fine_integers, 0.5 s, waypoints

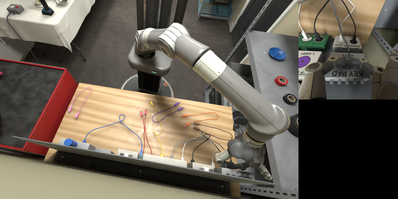R 624 547 1017, 40 11 -91, -18 98 4, 6, tips 0 -16 157, 30 123 159, 0 13 159, -30 126 155. Base. Camera 760 216 1666, -45 -11 -89, -30 95 3
62438,54700,101730,-2360,27068,1031,618,0,-1613,15699,3034,12284,15872,0,1335,15919,-3034,12629,15550,0,0,0

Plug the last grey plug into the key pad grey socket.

63759,54843,101631,-2360,27028,1022,0,0,265,14318,3034,12588,15579,0,-1835,13563,-3034,12578,15494,6,0,-4
